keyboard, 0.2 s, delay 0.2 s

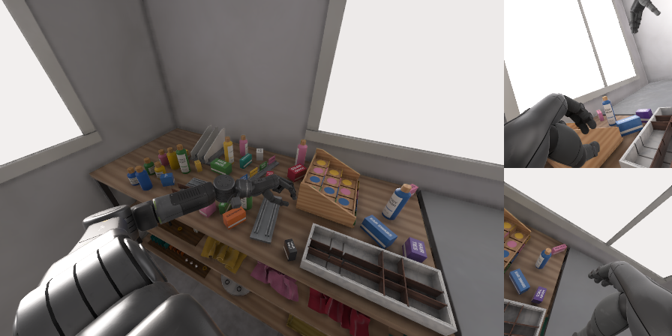R 506 194 228, 0 100 0, 67 0 74, 96, tips 15 -12 123, 21 106 124, 4 106 125, -13 107 122, -28 104 102. L 121 468 446, 75 65 -12, -64 68 -35, 18, tips 15 -30 125, 24 -63 125, 6 -63 125, -10 -40 66, -21 -39 60. Base. Head 42 36. Camera 642, -1 60 80, 100 1 0

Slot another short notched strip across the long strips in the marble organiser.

L> a43 r6 w21 k2 q3 j4
